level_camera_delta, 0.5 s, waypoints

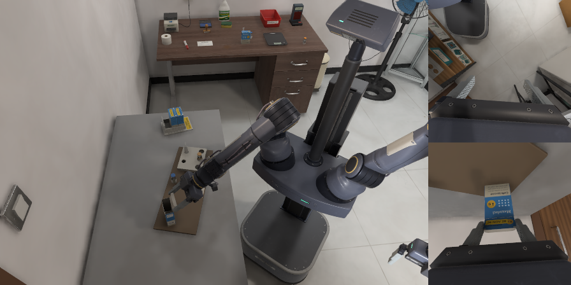R -157 980 597, -74 63 -26, 33 0 -94, 69. L 566 842 278, 0 100 0, 81 0 -59, 110. Base. Camera 1930, 0 73 68, 100 0 0

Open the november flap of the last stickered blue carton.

R501503501498501507496 L500500500500500500500 B500500500
